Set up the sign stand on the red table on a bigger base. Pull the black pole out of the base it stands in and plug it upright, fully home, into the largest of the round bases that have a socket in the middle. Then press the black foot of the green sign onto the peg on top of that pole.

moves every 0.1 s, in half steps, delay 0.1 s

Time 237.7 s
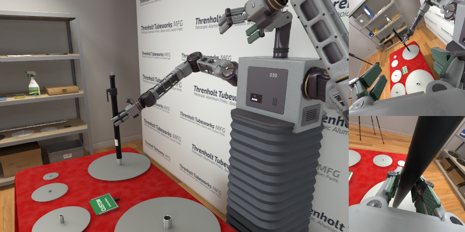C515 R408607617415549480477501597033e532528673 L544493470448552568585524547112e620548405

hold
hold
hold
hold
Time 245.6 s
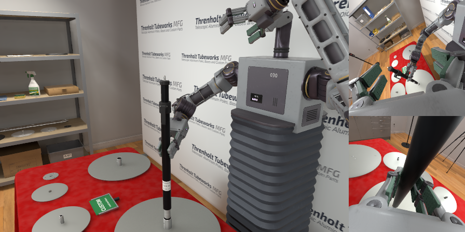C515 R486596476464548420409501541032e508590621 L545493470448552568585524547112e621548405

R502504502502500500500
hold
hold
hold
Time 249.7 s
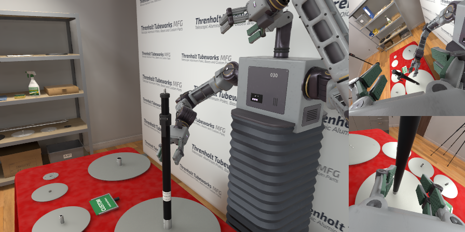C515 R486612494463554425411502545058e514587637 L545493470448552568585524547112e621548405

R421556545517516487500e493490503
R419552543515514486500e494494497
R419552543514514488500
R419550543514516488500
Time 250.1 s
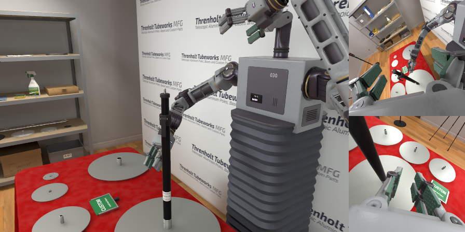C515 R468624503462566435417506555033e513584639 L545493470448552568585524547112e620548405

R420554541514518488500
R420554539514516488500
R420556537516516491500
R420556537516518491500
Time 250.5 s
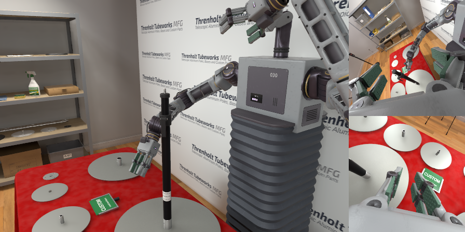C515 R451636512461576447424507565033e511583636 L545493470448552568585524547112e621548405

R425558535514518490500
R427562536514518490500
R431566533516520491500
R436568529516520491500
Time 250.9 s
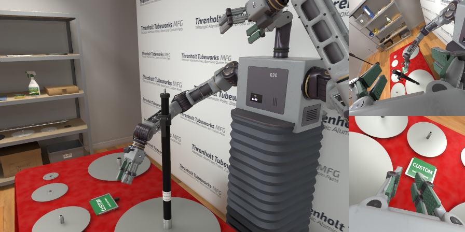C515 R434650519462584461434505575033e508586629 L545493470448552568585524547112e621548405

R449564524514518492500
R462556520511516494500
R475540514507512495500
R484524509505508497500
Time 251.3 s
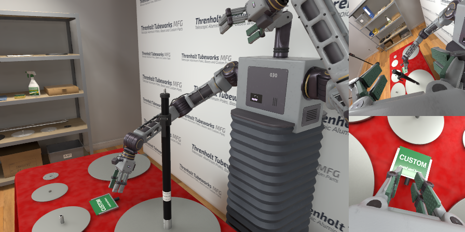C515 R423664524463589473444502583033e506589617 L545493470448552568585524547112e621548405

R495508505
R502500502
hold
hold
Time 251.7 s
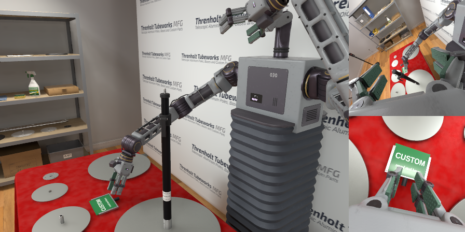C515 R422666525464590475446501584033e506590614 L545493470448552568585524547112e621548405

hold
hold
hold
R502496498
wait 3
R496508499500502500494
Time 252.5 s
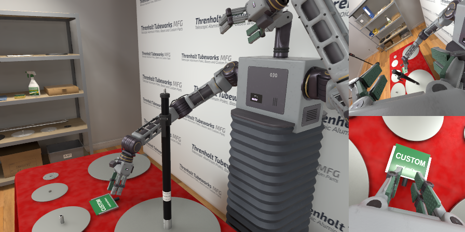C515 R422666524464590475446501584033e506590614 L545493470448552568585524547112e621548405

R492520497
R491530494
R493528495502500502500
R496522497
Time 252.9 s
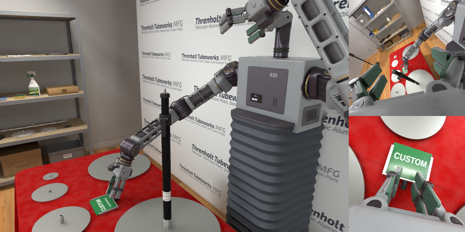C515 R420671523464590476447501585033e506591610 L545493470448552568585524547112e621548405

R500514500
R502506500
hold
hold
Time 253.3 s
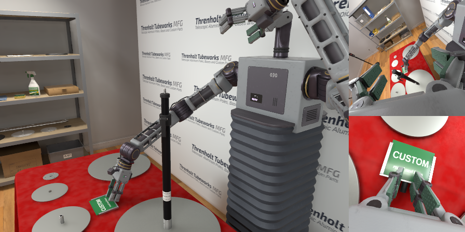C515 R419675523463590476447500585027e506592608 L545493470448552568585524547112e621548405

R502498500
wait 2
R502498500500500500490
R502498500500500500490
R502498502500500500475
R502496502
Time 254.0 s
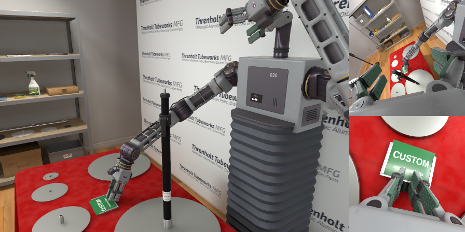C515 R419675523463590476447500585017e507592607 L545493470448552568585524547112e621548405

hold
hold
R502496500
hold
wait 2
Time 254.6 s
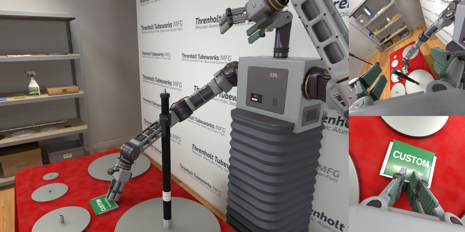C515 R419675523463590477447500585015e506592607 L545493470448552568585524547112e621548405

R502492500
R502486500
R502476502
R502466502
R502464500
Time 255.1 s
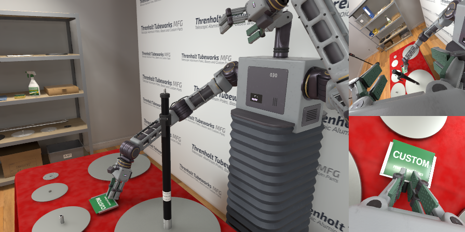C515 R419672523463590476447500585015e506592608 L545493470448552568585524547112e621548405

R502470500
R502480500
hold
hold
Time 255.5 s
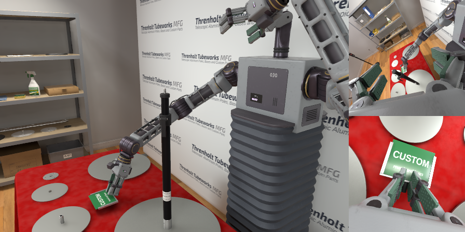C515 R419667523463590477447500585015e505590610 L545493470448552568585524547112e621548405

hold
R506484499497500504500
R511466498493502507500
R517438495490502512500
R522416492485502516500
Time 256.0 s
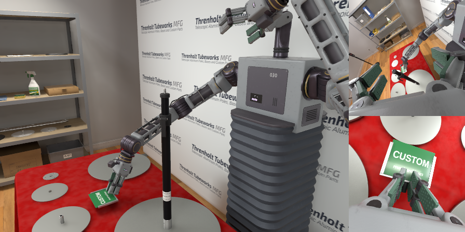C515 R420664523461588475447501585015e506590613 L545493470448552568585524547112e621548405

R528398489482504519500
R531390487482504521500
R533388486484504520500e509490542
R533388486484502520500
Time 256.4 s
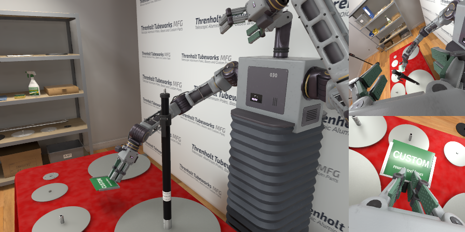C515 R425644520448579466449504586015e507586626 L545493470448552568585524547112e621548405

R533388486484502520500
R533386486484504520500
R535388486487504518500
R535388486487504518500
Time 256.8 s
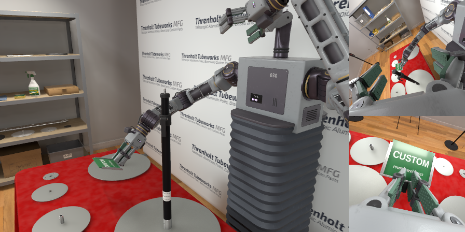C515 R432621517437566459450506586015e509583634 L545493470448552568585524547112e620548405

R535388484489504518500
R535388484488504520500
R538390482489504518500
R540390483489504518500e495504485
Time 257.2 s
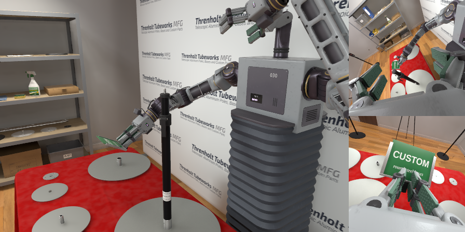C515 R440598514428553456452507587015e508580636 L545493470448552568585524547112e620548405

R542388481489504518500
R542390481488504520500
R542390479488504520500
R545392477488504520500
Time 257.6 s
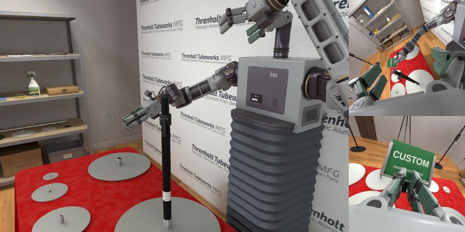C515 R448575510420539454453508588015e507580633 L545493470448552568585524547112e621548405

R547394478490504521500
R549394476490504521500
R550394472490504523500
R552396469490504523500
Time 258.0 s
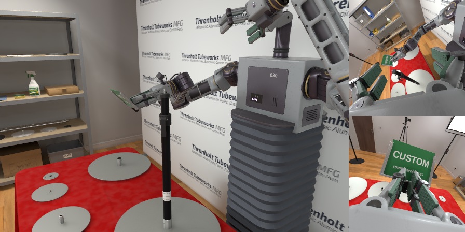C515 R458553506414524454455508589015e503580624 L545493470448552568585524547112e621548405

R557402465490504525500
R562404462489504527500
R567412455489504529500
R570424447491504531500
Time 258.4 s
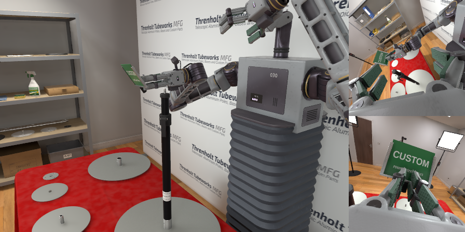C515 R470532498410505456456507590015e498578608 L545493470448552568585524547112e621548405

R574448440490504535500
R575472434492504535500
R564496438492502531500
R549514450495500526500
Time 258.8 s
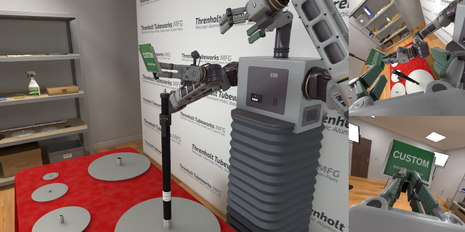C515 R485521485410481460459503591015e497576590 L545493470448552568585524547112e621548405

R527524472497500516500
R509524494
R501514504
R501504506
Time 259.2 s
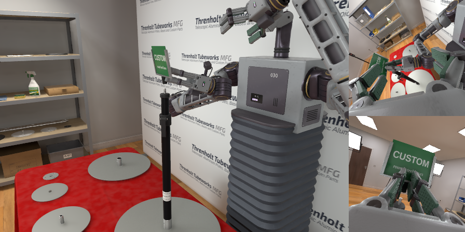C515 R491526478413469461459500591015e499578584 L545493469448552568585524547112e621548405

hold
hold
hold
hold
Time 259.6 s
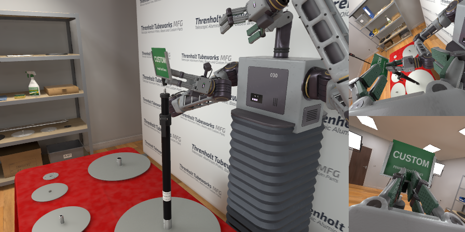C515 R491526478413470461459500591015e499578584 L545493469448552568585524547112e621548405

R499498506
hold
hold
hold
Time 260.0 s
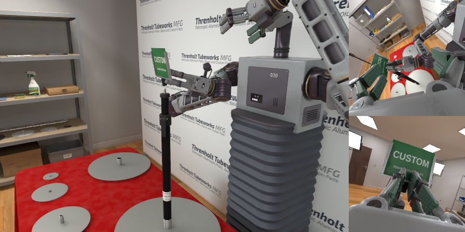C515 R491527478413470461459500591015e499579585 L545493469448552568585524547112e621548405

hold
R500502500
R497506495
R499506496
R500504500
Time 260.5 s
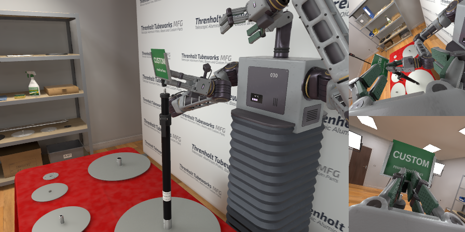C515 R491528477413470461459500591015e499579585 L545493469448552568585524547112e621548405

R501504504
R501504504
R501502504
R501500504
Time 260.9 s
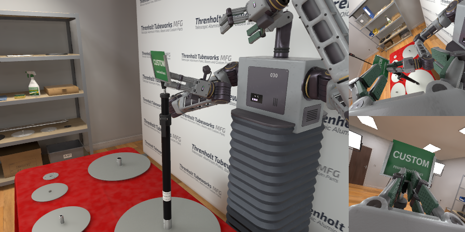C515 R491529477413470461459500591015e499579585 L545493469448552568585524547112e621548405

R503500505
R505500505
R507502505500500502500
R507502505497500506500
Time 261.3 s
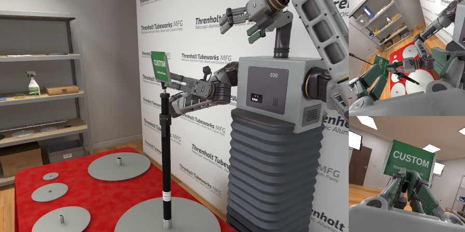C515 R491530477413469461459500591015e499580585 L545493469448552568585524547112e621548405

R507500505494500513500
R507502505493500519500
R507504505492500521500
R505504505491498519500
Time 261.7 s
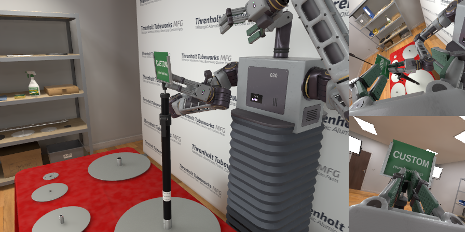C515 R492531478416461462459500591015e499580587 L545493469448552568585524547112e621548405

hold
hold
hold
R500506502
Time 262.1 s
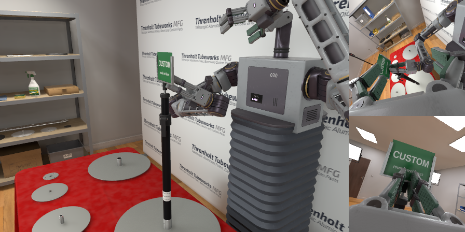C515 R492532478420452463458500591015e499580589 L545493470448552568585524547112e621548405

R500512502
R501516504
R501516504500500498500
R499516504503502496500
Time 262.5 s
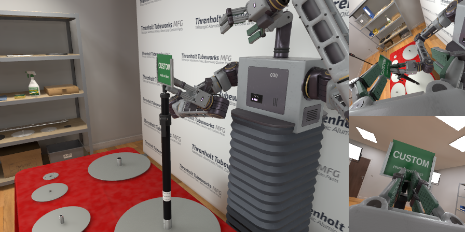C515 R492534478420453463458500591015e499581589 L545493470448552568585524547112e621548405

R500520502503502494500
R500526502503500492500
R500530502506500491500
R500530502 L498498502
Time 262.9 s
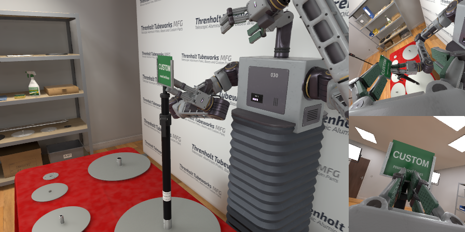C515 R492535478420452464459501591015e500582589 L545493470448552568585524547112e621548405

hold
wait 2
R500516502503500494500
R500508502503500496500
R500502502502500498500
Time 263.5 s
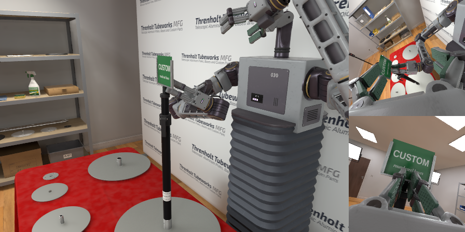C515 R492535478420453464458500591015e500582590 L545493469448552568585524547112e621548405

R500496502500500500500
R500494502
R500492502
hold
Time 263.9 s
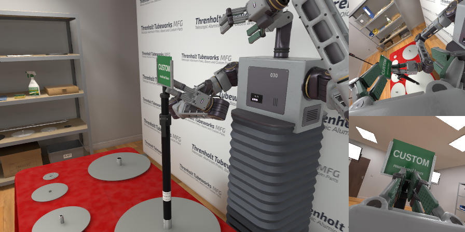C515 R492535478420453464458500591015e500582589 L545493469448552568585524547112e620548405

R500492502500500502500
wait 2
R501494504500500502535 L501498504
R501494504500500500500
R501494504
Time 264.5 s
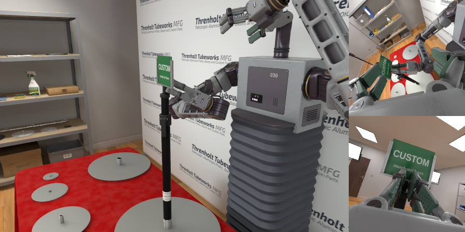C515 R492535478420453463458500591018e500582589 L545493469448552568585524547112e621548405

R505496505
R514498511
R527498517500500500540
R546498524
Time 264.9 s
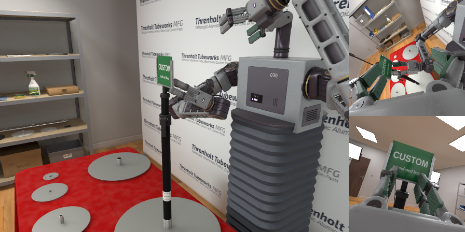C515 R494535479420453463458500591052e500582589 L545493469448552568585524547112e621548405

R564498530
R577498536e508512491
R581498539e508510487
R564496530
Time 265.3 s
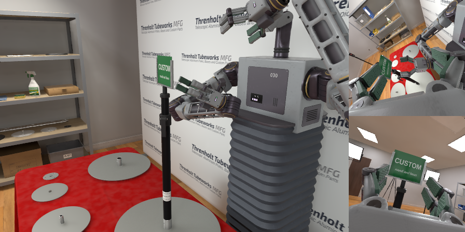C515 R508535485420453463458500591090e502585589 L545493469448552568585524547112e621548405

R541496519
R518496511
hold
hold
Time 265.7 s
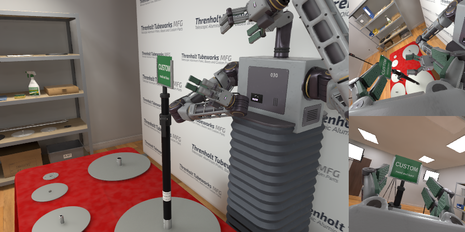C515 R515535488420453463458500591090e503587587 L545493469448552568585524547112e621548405

hold
hold
hold
hold
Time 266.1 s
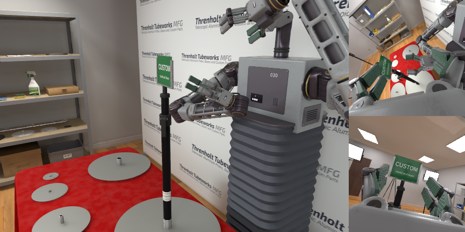C515 R515535488420453463458500591090e503587587 L545493469448552568585524547112e621548405

hold
hold
hold
hold
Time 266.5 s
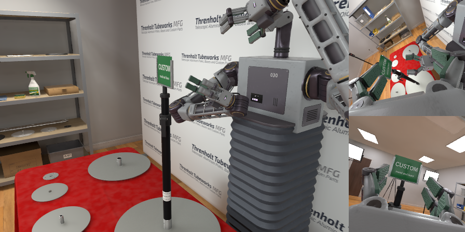C515 R515535488420453463458500591090e503587587 L545493469448552568585524547112e621548405

done
